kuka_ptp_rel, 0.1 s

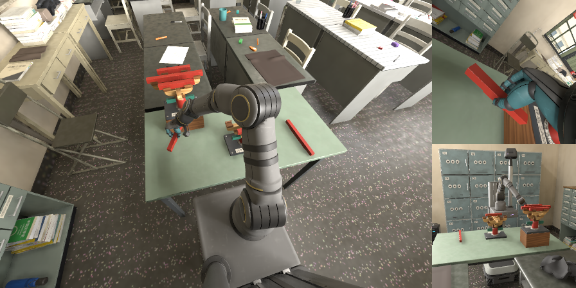R joints 8 35 29 103 32 23 -77, 491 216 148, 0 1 -100, 45 89 1, 16, tips 13 25 105, 18 53 106, 3 53 105. Torso joints 583. Base. Head -15 57. Camera 8 141 762, 53 -14 -84, -26 -97 0

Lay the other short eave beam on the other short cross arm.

PTP_REL {A1 3.40, A2 -2.44, A3 0.36, A4 1.64, A5 1.75, A6 0.42, A7 -0.16}
GRIP(1.0)
